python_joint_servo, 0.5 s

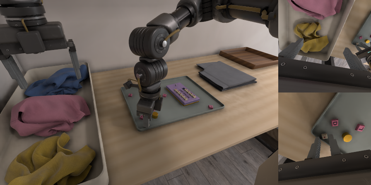R joints 95 37 -117 125 -68 -9 -30, 411 -250 37, 0 0 -100, 43 -91 0, 24. L joints 120 -11 -116 70 -70 38 150, 550 -35 252, 0 0 -100, -36 -93 0, 110. Torso joints 691. Camera 192 21 423, 56 -58 -59, -71 -70 1
right.servo_j([1.666, 0.638, -2.040, 2.178, -1.186, -0.165, -0.520])
right.gripper.move(0.024)
left.servo_j([2.088, -0.195, -2.032, 1.216, -1.217, 0.669, 2.612])
left.gripper.move(0.110)
torso.move(0.691)

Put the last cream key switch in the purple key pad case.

right.servo_j([1.647, 0.635, -2.044, 2.165, -1.178, -0.180, -0.536])
